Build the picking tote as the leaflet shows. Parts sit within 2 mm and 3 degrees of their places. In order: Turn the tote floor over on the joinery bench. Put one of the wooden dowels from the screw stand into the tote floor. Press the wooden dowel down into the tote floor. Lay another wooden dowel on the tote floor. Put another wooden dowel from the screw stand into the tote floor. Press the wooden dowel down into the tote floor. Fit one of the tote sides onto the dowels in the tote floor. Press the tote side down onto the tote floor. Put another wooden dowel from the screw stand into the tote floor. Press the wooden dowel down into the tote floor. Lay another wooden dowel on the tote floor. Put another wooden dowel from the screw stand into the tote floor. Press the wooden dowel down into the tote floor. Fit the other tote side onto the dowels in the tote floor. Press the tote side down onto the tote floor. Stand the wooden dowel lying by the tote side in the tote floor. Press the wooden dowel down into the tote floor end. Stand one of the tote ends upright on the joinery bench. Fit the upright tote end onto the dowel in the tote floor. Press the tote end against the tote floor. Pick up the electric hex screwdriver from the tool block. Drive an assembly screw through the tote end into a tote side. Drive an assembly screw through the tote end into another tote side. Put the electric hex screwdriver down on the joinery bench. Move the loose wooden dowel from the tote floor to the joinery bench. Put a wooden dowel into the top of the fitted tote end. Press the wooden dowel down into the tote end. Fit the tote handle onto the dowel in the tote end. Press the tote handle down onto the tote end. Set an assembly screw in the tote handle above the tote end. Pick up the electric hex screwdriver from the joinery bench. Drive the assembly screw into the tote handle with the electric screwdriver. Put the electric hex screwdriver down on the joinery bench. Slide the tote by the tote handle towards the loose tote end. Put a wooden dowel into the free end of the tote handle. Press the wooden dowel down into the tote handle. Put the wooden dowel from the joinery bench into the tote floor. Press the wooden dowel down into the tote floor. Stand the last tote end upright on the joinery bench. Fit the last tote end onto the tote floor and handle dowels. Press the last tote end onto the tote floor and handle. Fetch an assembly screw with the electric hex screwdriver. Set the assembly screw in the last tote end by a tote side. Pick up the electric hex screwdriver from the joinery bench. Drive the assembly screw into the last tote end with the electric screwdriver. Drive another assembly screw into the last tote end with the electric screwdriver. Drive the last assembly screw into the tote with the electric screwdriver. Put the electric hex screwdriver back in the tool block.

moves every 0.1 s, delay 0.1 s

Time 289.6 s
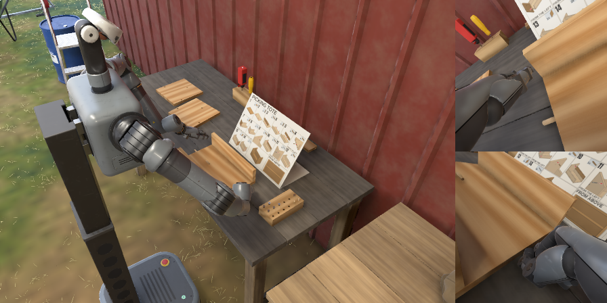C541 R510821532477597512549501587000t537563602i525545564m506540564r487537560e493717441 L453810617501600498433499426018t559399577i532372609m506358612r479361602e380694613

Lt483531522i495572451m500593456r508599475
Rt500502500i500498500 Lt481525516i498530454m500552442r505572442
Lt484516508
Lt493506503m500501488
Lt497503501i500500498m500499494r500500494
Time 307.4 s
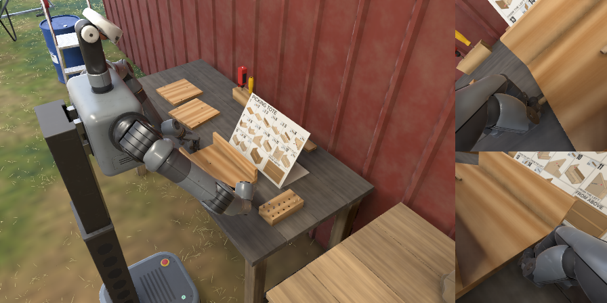C541 R513821534477597513547500588000t537563603i525543564m506540564r487537560e492718443 L451820618497600504419499441000t537437603i525457565m506460565r487463559e381699611

R495500505t500503498 L505500492
R494500507 L506500491t500497498i500501500
R493500508 L507500490t501497498
R492500509t501504497 L507501488
R491501510t501505497 L508501487t502496497
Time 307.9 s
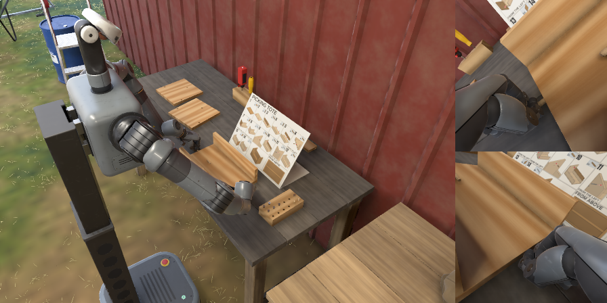C541 R513821535478597513548499588000t536562603i525542564m506540564r487537560e492718444 L452819618497600504420500440000t536437603i525457564m506460565r487463559e382700611

R490501511t502506497 L509501486
R489501511 L509501485
R489501512 L510501484499502500500i500500499
R488501512t503507496 L510501483t503496497
R487501513t503508496 L510501483t503496496
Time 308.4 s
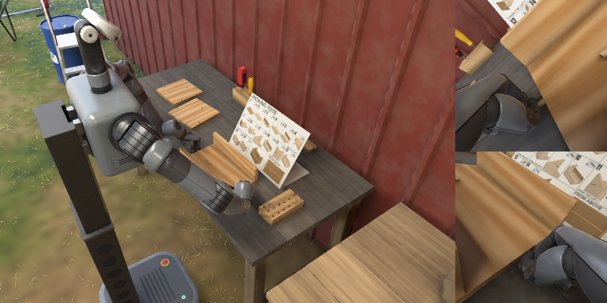C541 R513821535478597513549499587000t535562603i525542564m506540564r487537560e492718444 L452819618497600505420500440000t535437603i525457564m506460565r487463559e382700611

L510501483
Rt504509495 Lt504496497i500500499
R489501511499498500500t504509494
R489501512t504509494 L503505491
Lt503498500i500500499
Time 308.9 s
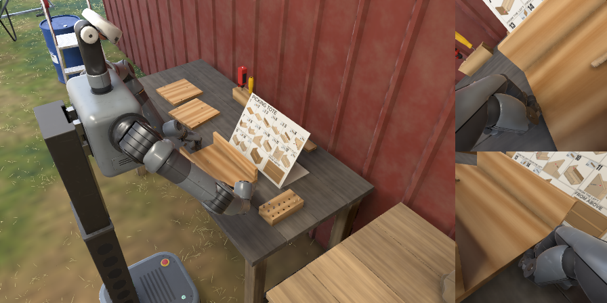C541 R513821535478597513549499587000t536563603i525543564m506540564r487537560e492718444 L454818616498600505420501440000t536435599i525455563m506460565r487463559e383700611

Rt503509494
Lt504499501
Rt503509493
L505505488t504500502
L506505488
Rt503509493 L507505486t504501503i500501500
